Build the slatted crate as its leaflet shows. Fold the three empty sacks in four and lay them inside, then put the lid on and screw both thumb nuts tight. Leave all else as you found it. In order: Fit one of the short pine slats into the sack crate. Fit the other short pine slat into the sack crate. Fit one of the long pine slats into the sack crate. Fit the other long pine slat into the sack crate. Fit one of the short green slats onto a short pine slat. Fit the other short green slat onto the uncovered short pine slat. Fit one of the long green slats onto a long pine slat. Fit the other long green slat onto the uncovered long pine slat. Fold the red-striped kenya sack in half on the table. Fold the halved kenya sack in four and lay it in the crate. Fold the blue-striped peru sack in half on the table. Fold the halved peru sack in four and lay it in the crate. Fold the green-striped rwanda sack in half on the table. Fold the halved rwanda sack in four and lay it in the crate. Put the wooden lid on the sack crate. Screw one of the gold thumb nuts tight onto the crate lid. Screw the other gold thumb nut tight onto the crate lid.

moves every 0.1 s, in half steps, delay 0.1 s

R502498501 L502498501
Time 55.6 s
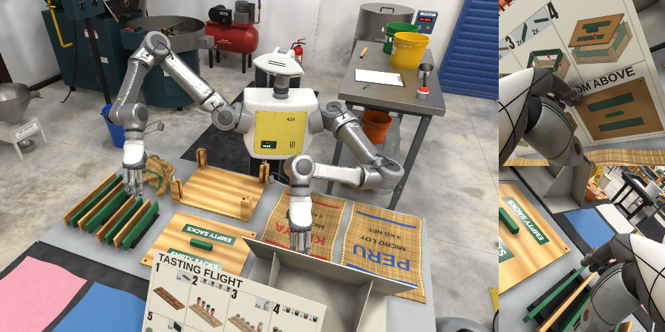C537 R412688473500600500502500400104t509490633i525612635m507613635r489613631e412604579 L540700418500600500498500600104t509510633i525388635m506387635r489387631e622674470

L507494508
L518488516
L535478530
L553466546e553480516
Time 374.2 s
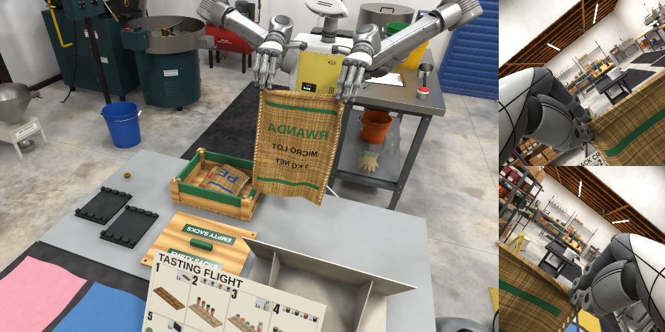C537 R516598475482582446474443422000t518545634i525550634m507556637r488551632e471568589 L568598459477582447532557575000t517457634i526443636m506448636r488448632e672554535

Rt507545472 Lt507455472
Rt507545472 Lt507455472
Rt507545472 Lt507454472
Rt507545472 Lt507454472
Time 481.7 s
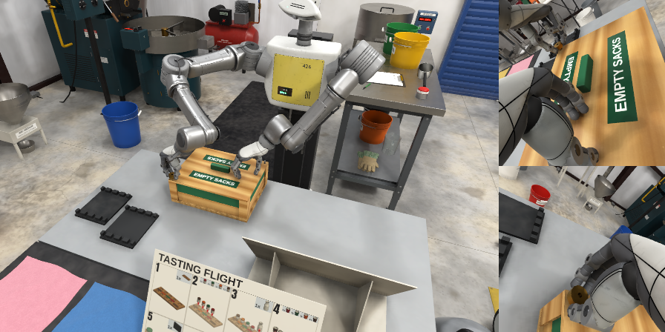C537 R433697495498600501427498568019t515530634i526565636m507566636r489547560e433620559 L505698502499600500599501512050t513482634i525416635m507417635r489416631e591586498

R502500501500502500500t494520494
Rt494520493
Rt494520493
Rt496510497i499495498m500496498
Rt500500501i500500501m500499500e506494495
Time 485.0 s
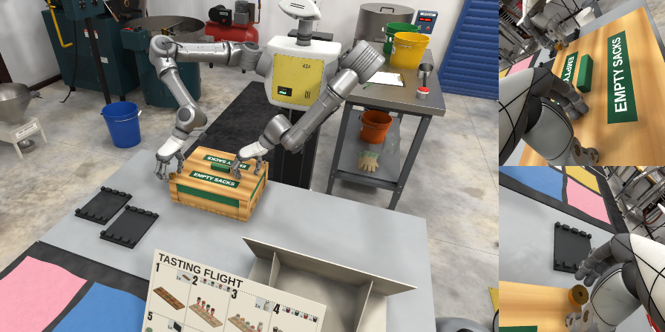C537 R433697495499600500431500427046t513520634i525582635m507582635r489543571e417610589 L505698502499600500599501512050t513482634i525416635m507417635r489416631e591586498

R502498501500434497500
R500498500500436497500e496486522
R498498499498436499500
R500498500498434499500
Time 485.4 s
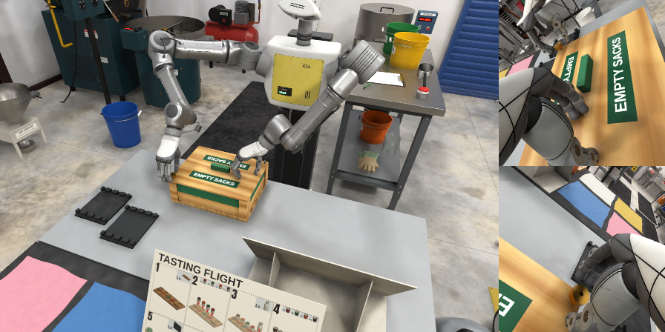C537 R433697495499600501473500404046t514520634i525582635m507582635r489543571e415608596 L505698502499600500599501512050t513482634i525416635m507417635r489416631e591586498

R502500501501434498500
R503498500500442497500e540422445
R498494496497460500500e537438445
R495492496498472503500e510490480
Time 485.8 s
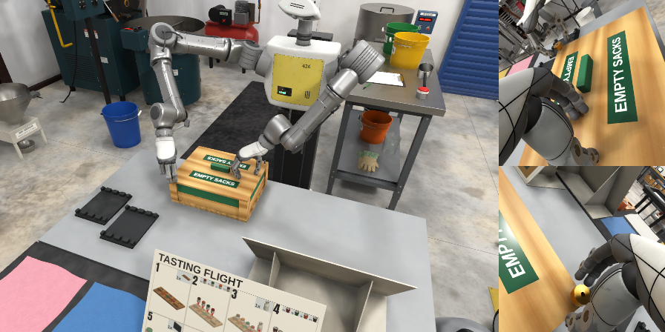C537 R434698496501600501520500402046t514520634i525582635m507582635r489543571e418598593 L504698502499600500599501512050t513482634i525416635m507417635r489416631e591586498

R500498503502472501500e489532501
R505500506503468500500
R505498504502456501500
R504498501502444501500 Lt500499499
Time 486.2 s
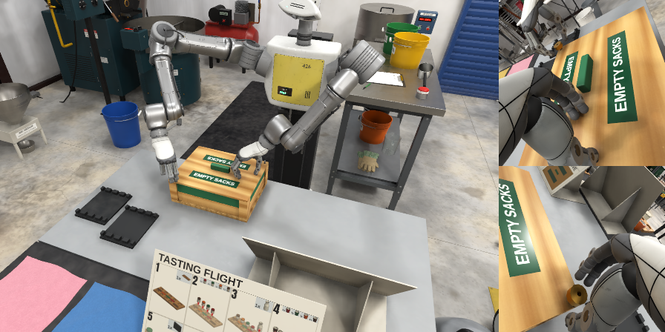C537 R433697495500600500540500408046t514520634i525582635m507582635r489543571e418600592 L504698502499600500599501512050t513482634i525416635m507417635r489416631e591586498

R504498501500436500500
R504498501501432498500
R503498502501432498500
R503498502500434500500 Lt500498501
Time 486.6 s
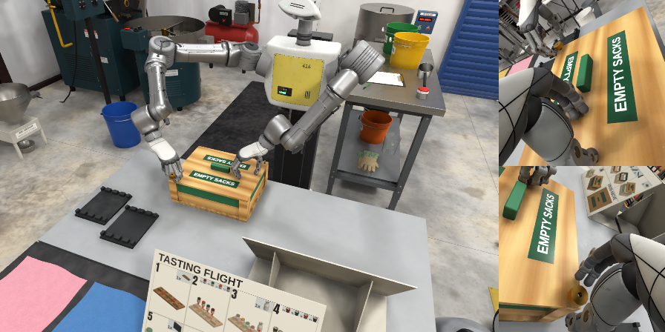C537 R433697495500600500575500434046t514520634i525582635m507582635r489543571e416613590 L505698502499600500599501512050t513482633i525416635m507417635r489416631e591586498

R502500501500434500500e526534434 Lm500499500
R502500501502434501500
R503498500502434501500
R502500501503436502500
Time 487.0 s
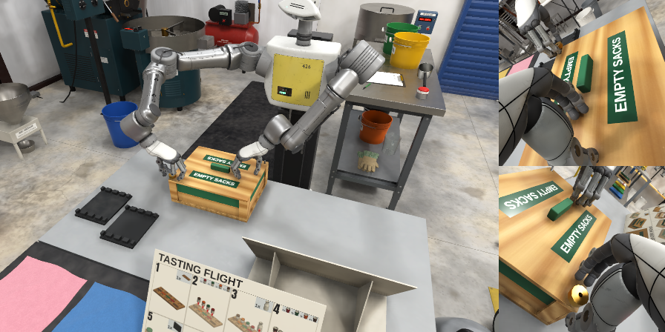C537 R433697495501600499597499477046t514520634i525582635m507582635r489543571e420620580 L505698502499600500599501512050t513482634i525416635m507416635r489416631e591586498

R502500501502446504500
R502498501502460504500
R502498501502476501500
hold
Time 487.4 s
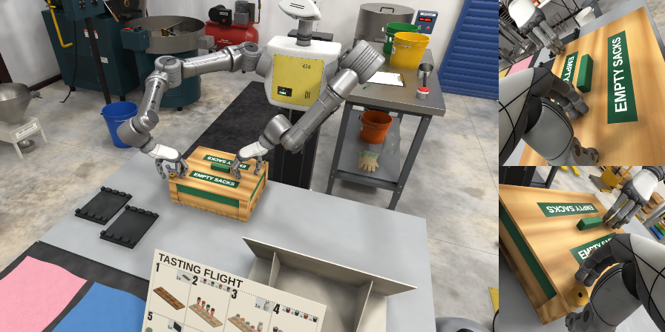C537 R433697495501600499599499516046t514520634i525582635m507582635r489543571e425624570 L505698502499600500599501512050t513482634i525416635m507416635r489416631e591586498

hold
hold
Rt500501500i500499500m500498500
Rt501504500i500496500m500495500
Rm500495500
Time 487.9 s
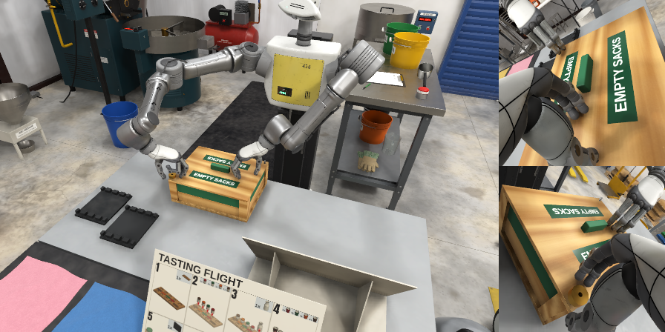C537 R433697495501600500598499520045t514520634i525582635m507581635r489543571e426625568 L505698502499600500599501512050t513482634i525416635m507416635r489416631e591586498

Rt501504500i500496500m500495500
Rt501503500i500496500m500495500
Rt500503500i500496500m500495500
Rt501503500i500496500m500495500
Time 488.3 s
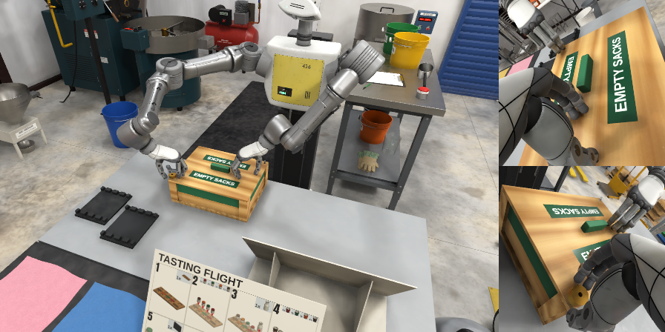C537 R433697495501600500598499520034t514525634i525576635m507574635r489543571e426625568 L505698502499600500599501512050t513482634i525416635m507416635r489416631e591586498

Rt501503500i500496500m500495500
Rt501504500i500496500m500495500
Ri500496500m500495500
Rt501503500i500496500m500494499
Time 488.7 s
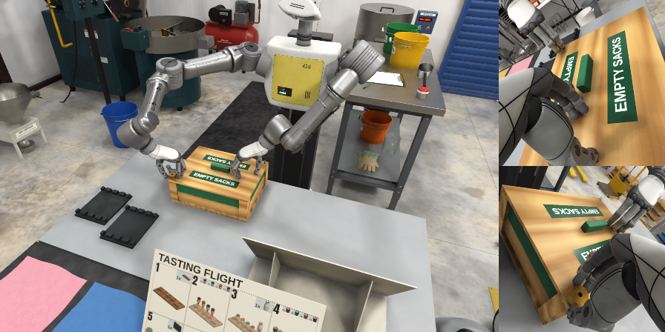C537 R433697495501600500598499520025t515529634i525571635m507568636r489543571e426625568 L505698502499600500599501512050t513482634i525416635m507416635r489416631e591586498

Rt501503500i500496500m500500499
Rt500499500i500496500
Rt500502500i500499500m500497499
Rt501509498i500497499m499493498r500500498
Rt501515497i499494498m499491498r500500497
Rt501514496m499492497r500500497
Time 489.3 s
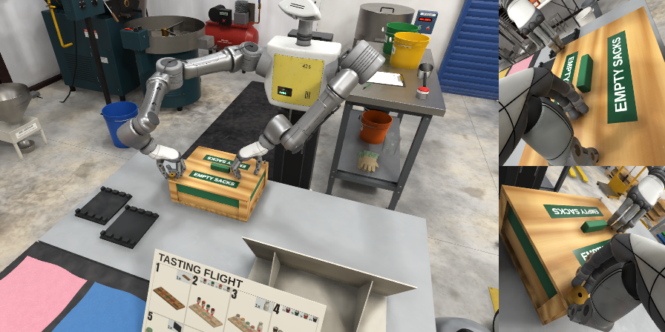C537 R433697495501600500598499520020t515531634i526568635m507567635r489543570e426625568 L505698502499600500599501512050t513482634i525416635m507416635r489416631e591586498

Rt501513496i499493498m500492497r500500497
Rt501513497r500500497
Rt501513497m500492497r500500497
Rt501513497r500501497
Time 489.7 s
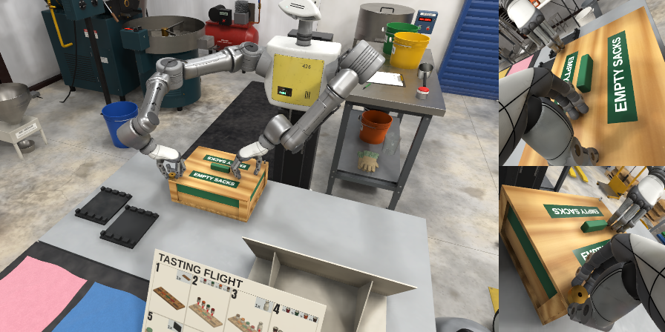C537 R433697495501600500598499520019t515531634i526567635m507566635r489543566e427625568 L505698502499600500599501512050t513482634i525416635m507416635r489416631e591586498

Rt501513496r500501497
R502498501499510502500t501513496r500501497e498494499 Lt500499500
R502498501499522502500t500513496r500501497
R502498501500536500500t500514496m500491497
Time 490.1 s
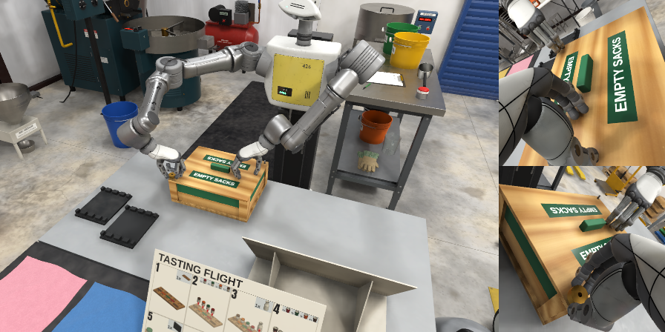C537 R433697495500600500599500515019t515531634i526567635m507566635r489545562e426624569 L505698502499600500599501512050t513482634i525416635m507416635r489416631e591586498

R500498503500546500500t501516495i499492497m500490496r500501499
R500498503500550500500t501518495i498491497m499489496r500501499
R500498503500552500500t501519494m499489495e479480540
R503498502500554500500t501519494
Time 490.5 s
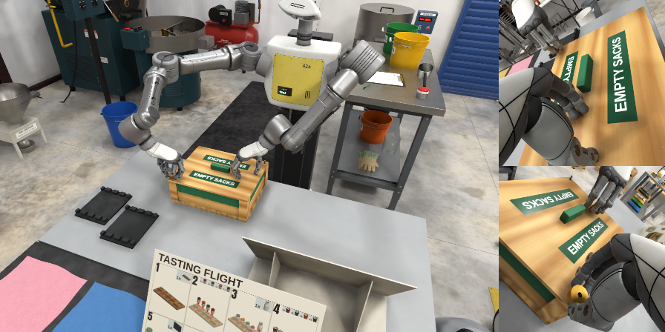C537 R433697495500600500599500488019t515531634i526567635m507566636r489546561e421622577 L505698502499600500599501512050t513482634i525416635m507416635r489416631e591586498

R503496502498554499500t501519494
R500498503498552499500t501519494
R502498501500552500500t501519494
R503496502500554500500t501519494
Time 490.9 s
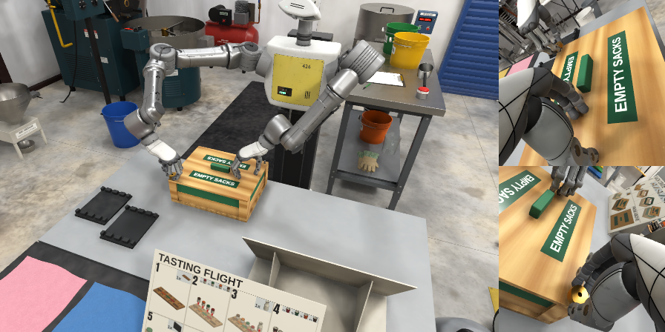C537 R433697495500600500585500448018t515532634i525567635m507566635r489546560e417617586 L505698502499600500599501512050t513482634i525416635m507416635r489416631e591586498

R503496502497554500500t501519494e494464528
R502498504499552502500t500519494
R502498501499552502500t500519494
R502498501500554500500t500519494
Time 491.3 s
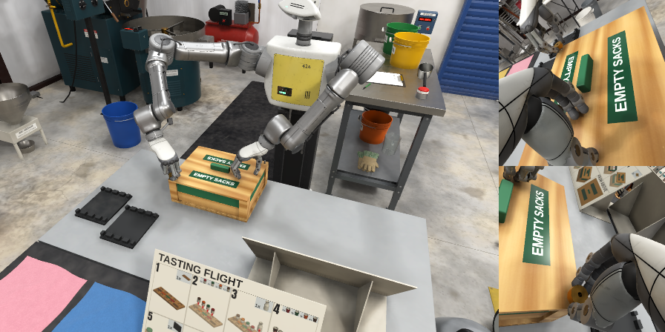C537 R433697495500600500559500420018t515532634i525567635m507566635r489546560e416610592 L505698502499600500599501512050t513482634i525416635m507416635r489416631e591586498

R502498501499554502500t500519494
R502498501499548502500t500519494
R505496504498542499500t500519494e499494507
R505498504498542499500t500519494 Lt500501500
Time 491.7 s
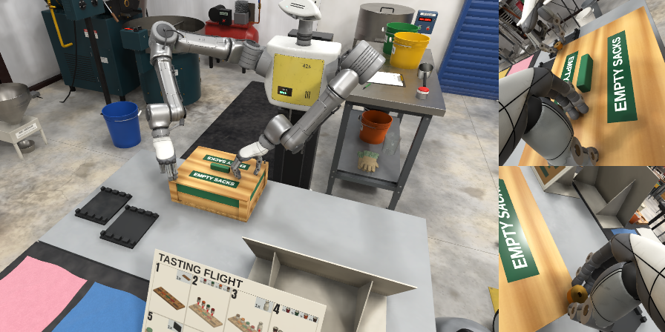C537 R433697495500600501527501404018t515532634i525567635m507565635r489546560e418598592 L505698502499600500599501512049t513481634i525416635m507416635r489416631e591586498

R503498502500546500500t500519494
R503498502500550500500t500519494
R504498501499552502500t500519494
R504496501497548500500t500519494 Lt500499500
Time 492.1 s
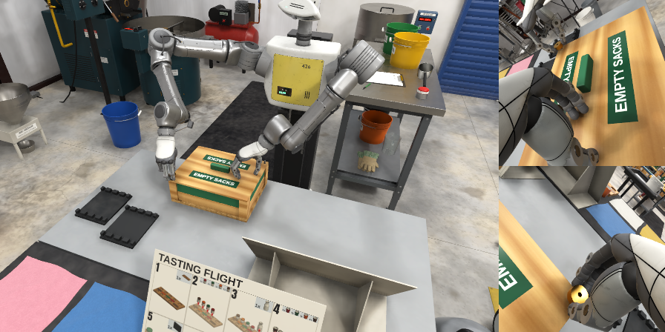C537 R433697495500600501493501400018t515532634i525567635m507566635r489546560e415606598 L504698502499600500599501512051t513482634i525416635m507416635r489416631e591586498

R504496501497540500500t500519494
R504496501500526500500t499519494
R504496501500512500500t499519494
R504496501500504500500t499519494
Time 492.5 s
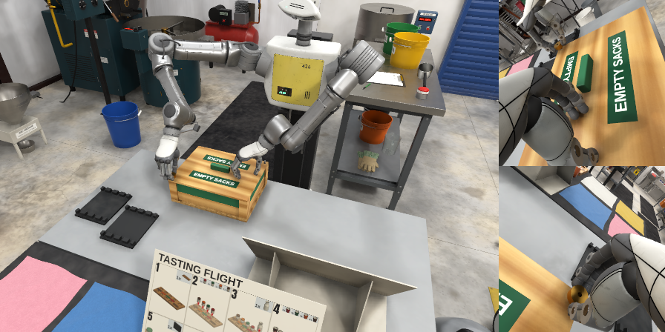C537 R433697495500600500469500405018t515532634i525567635m507566635r489546560e414611598 L504698502499600500599501512051t513482634i525416635m507416635r489416631e591586498

Rt499519494
Rt499519494m499489495
R504496501502504501500t499519494
R504496501500512500500t499519494
R504496501500524500500t499519494e506504479 Lt500499501
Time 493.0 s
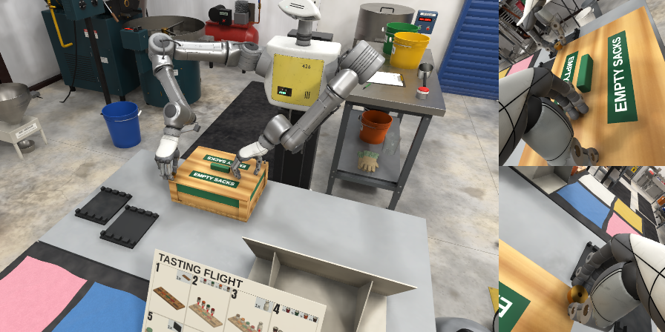C537 R433697495500600500467500406018t515532634i525567635m506565635r489546560e414611597 L504698502499600500599501512050t513482634i525416635m507416635r489416631e591586498

R504496501500536500500t499519494
R504496501502546501500t499518494
R504498501502550501500t499519494
R504496501500550500500t498518494e515504458
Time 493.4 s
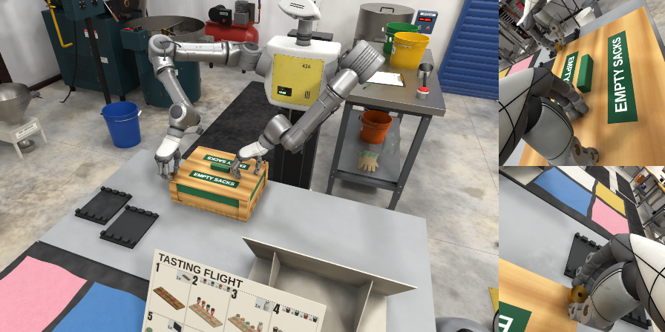C537 R433697495500600500445500416018t515532634i525567635m506565635r489546560e415612594 L504698502499600500599501512050t513482634i525416635m507416635r489416631e591586498

R504496501500548500500t498519494
R506496499502548501500t498518494
R506496499502550501500t498518494
R504496501502550501500t498518494
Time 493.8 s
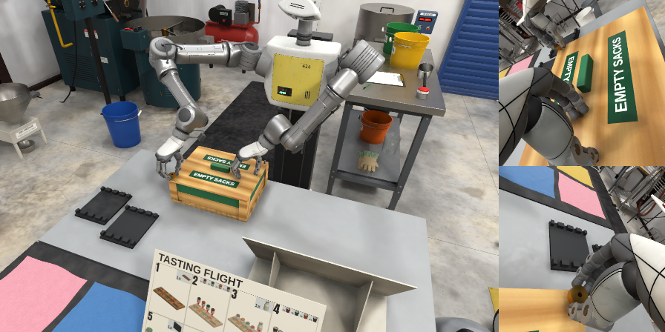C537 R433697495501600499420500441018t515532634i525567635m506565635r489546560e417613587 L504698502499600500599501512050t513482635i525416635m507416635r489416631e591586498

R504496501502550501500t498519494 Lt500500499
R506496499502550501500t498519494e523502454
R504496498502550501500t498518494
R503496500502548501500t498519494 L503504502
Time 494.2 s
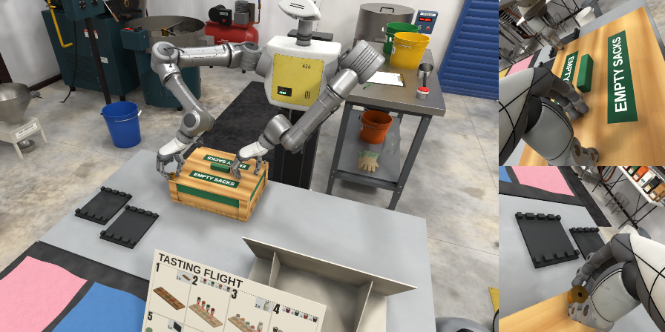C537 R433697495500600499404500473018t515532634i525567635m506565635r489546560e421614578 L504698502499600500599501512050t513482634i525416635m507416635r489416631e591586498

R504496501500548500500t497519494
R504496501500550500500t497519494
R503496500503550500500t497519494e527506458 Lt500500501
R504496498503550500500t497519494i499492498
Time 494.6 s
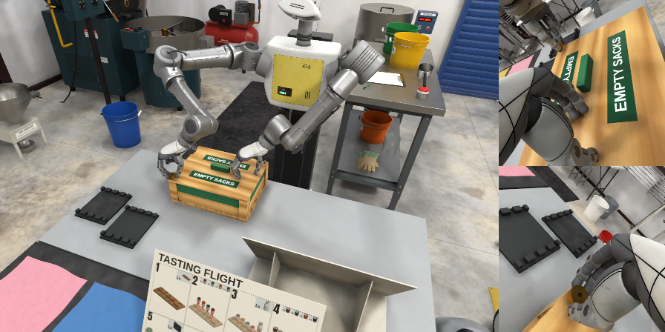C537 R433697495500600499400500508018t515531634i525567635m506565635r489546560e425616571 L504698502499600500599501512050t513482633i525416635m507416635r489416631e591586498

R506496499500550500500t497519494
R503496500500550500500t497519494
R503496500500550500500t497519494
R503496500503546500500t497519494
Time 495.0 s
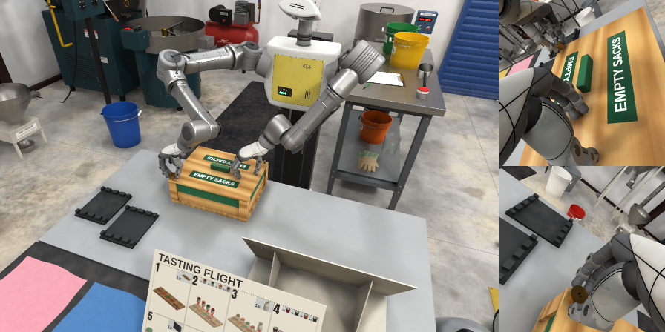C537 R433697495500600499410500543018t515531634i525567635m506565635r489546560e430617564 L504698502499600500599501512050t513482634i525416635m507416635r489416631e591586498

R503496500503536500500t497519494e522504474
R503496500500524500500t496519494e519492479
R504496501500512500500t496519494
Rt496519494
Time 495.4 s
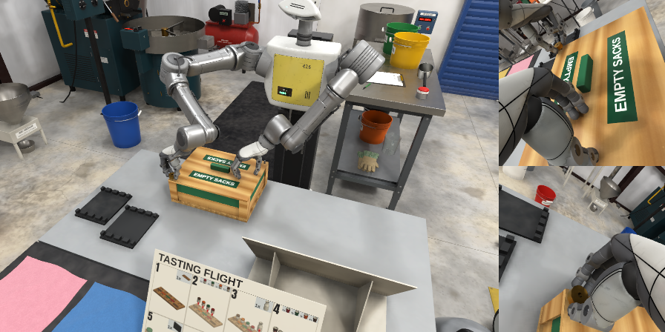C537 R433697495500600500424500565018t515531634i525567635m506565635r489546560e433618560 L505698502499600500599501512050t513482634i525416635m507416635r489416631e591586498

Rt496519494
Rt495514496i500494498m500491496r500501500
Rt497508498i500497499m500495498
Rt499501500i500499500m500499500r500499500
R503498500t500499500i499500500m499500500r500499500
Ri499501500m500500499
Rm500500499
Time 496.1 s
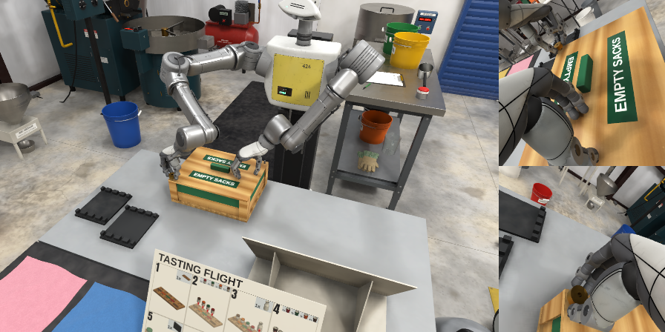C537 R433697495500600500425500566022t515530634i525568636m506567636r489546560e434617559 L504698502499600500599501512050t513482634i525416635m507416635r489416631e591586498

R502498501t500499500i500501500m500501500
Rt499496500i500504500m500504500
Rt499493500i500509500m500511500r500499504
Rt499491500i500511500m501513500r500497507
Rt499494500m501509500r500497507
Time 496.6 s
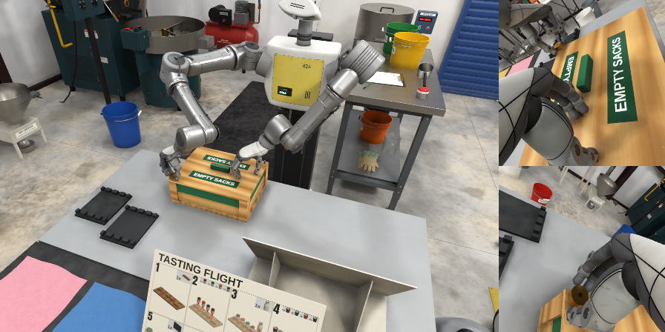C537 R433697495500600500425500566034t514525634i525575636m506575635r489545562e434617559 L505698502499600500599501512050t513482634i525416635m507416635r489416631e591586498

Rt500498500i501503500r500499506
Rr500500504
Rr500501503
hold
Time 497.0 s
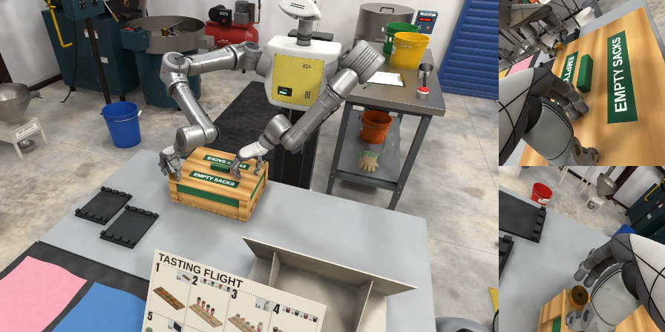C537 R433697495500600500425500566043t514521634i526581636m507581635r489543570e433617559 L504698502499600500599501512050t513482634i525416635m507416635r489416631e591586498

hold
Lt500501499
hold
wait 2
R503498502500486500500 Lt500500501
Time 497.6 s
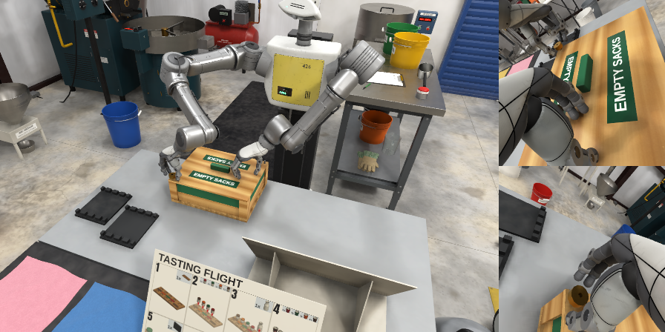C537 R433697495500600500425500566043t514521634i526581636m507581635r489544571e433617560 L504698502499600500599501512051t513482633i525416635m507416635r489416631e591586498

R503498502500470500500
R502498501500452500500
R502498501500438500500
R503498502500430500500e473484538
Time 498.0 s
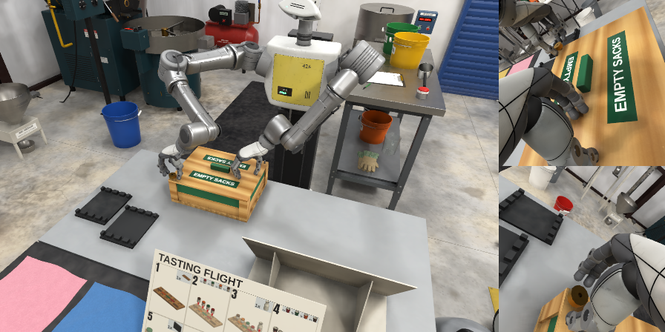C537 R433697495500600500411500545043t514521634i526581636m507581635r489544571e431616562 L505698502499600500599501512050t513482634i525416635m507416635r489416631e591586498

R503498502498430499500
R503498500498430499500
R502500501500430500500
R502498501499430502500e472492549 Lt500500501
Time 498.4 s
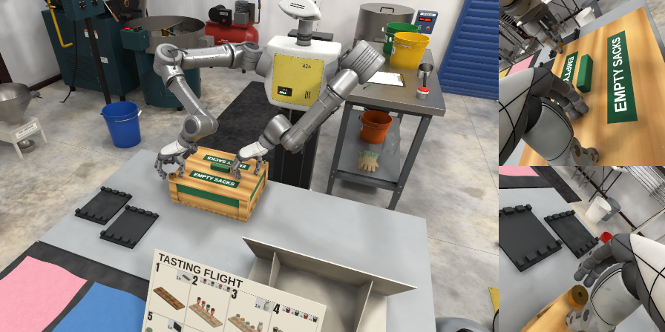C537 R433697495500600501400500494043t514521634i526581636m507581635r489544571e425614571 L505698502499600500599501512050t513482634i525416635m507416635r489416631e591586498

R502498501498430499500
R502498501498430499500
R502498501498430499500e474494556
R502498501498430499500
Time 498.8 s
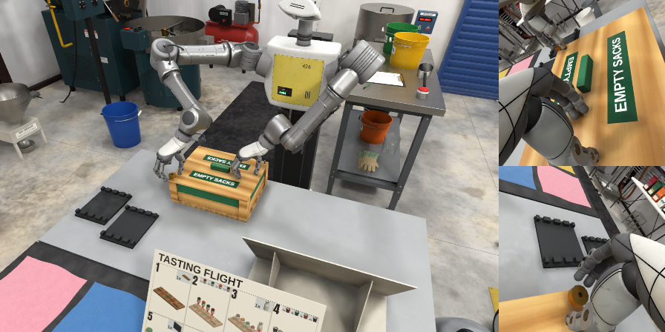C537 R433697495499600501416500446043t514521634i526581636m507581635r489544571e419612582 L504698502499600500599501512050t513482635i525416635m507416635r489416631e591586498

R502498501498432499500
R500500503498432499500
R502498501498430499500e490490535
R500498500500430497500 Lt500501499
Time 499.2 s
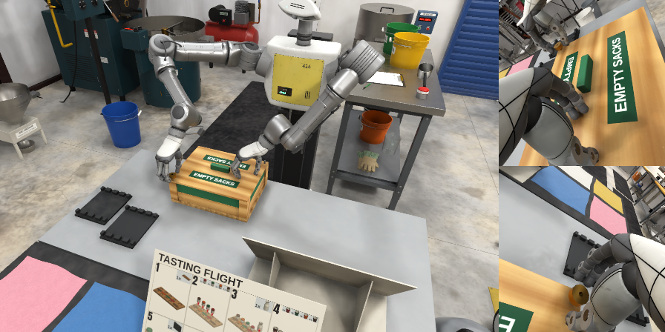C537 R433697495499600500453500412043t514521634i526581636m507581635r489544571e415611593 L504698502499600500599501512050t513482635i525416635m507416635r489416631e591586498

R500498500500430497500
R502498501500430497500
R500498500498432499500e517450478
R500496500498446499500
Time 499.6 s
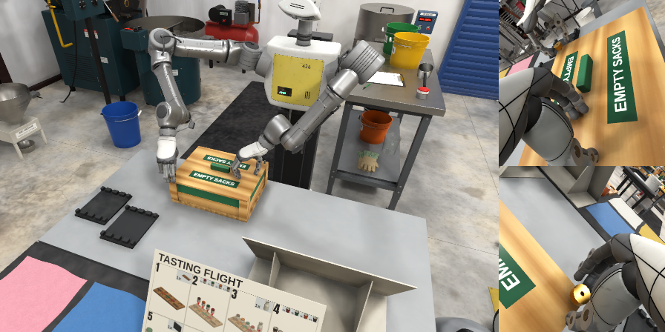C537 R433698496500600501503501400043t514521634i526581636m507581635r489544571e415606598 L504698502499600500599501512051t513483633i525416635m507416635r489416631e591586498

R498494499500460500500e530446455
R498496499500468500500 Lt500500501
R503498500499468502500
R506498502500458503500
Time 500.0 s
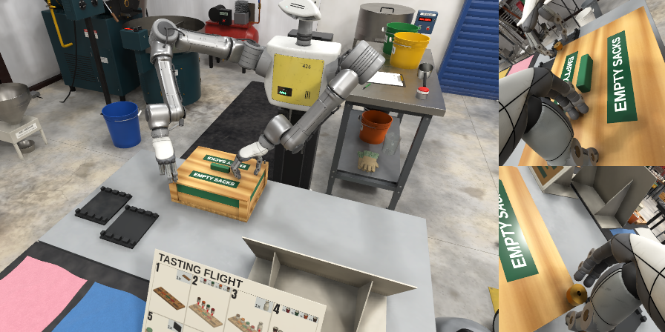C537 R432697495500600499532499405043t514521634i526581636m507581635r489544571e419596591 L505698502499600500599501512050t513482634i525416635m507416635r489416631e591586498

R504500505503444502500
R502498504503434500500
R504498501501430498500
R506498502501428498500
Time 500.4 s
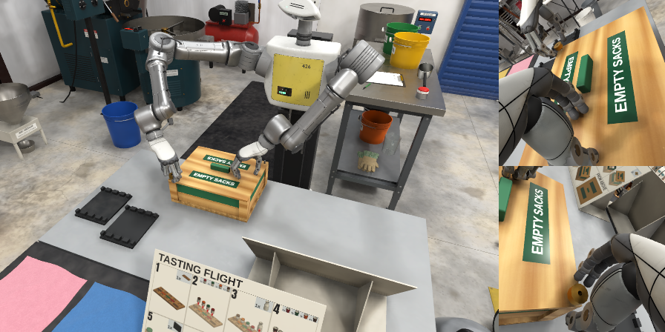C537 R432697495499600500567500426043t514521634i526581636m507581635r489544571e416608592 L504698502499600500599501512051t513483634i525416635m507416635r489416631e591586498

R505498504501428498500
R503498502500428500500e525538436
R502500501502430501500
R502498501502430501500
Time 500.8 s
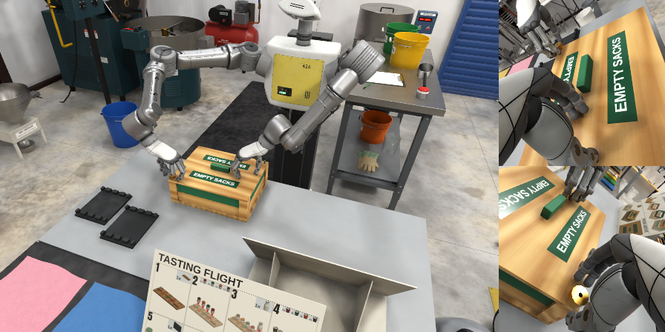C537 R433697495500600498595499469043t514521634i526581636m507581635r489544571e418619584 L504698502499600500599501512050t513482634i525416635m507416635r489416631e591586498

R503500502503430502500
R502500501503428502500
R502500501503428502500e555522419
R503500502503430502500e556508422
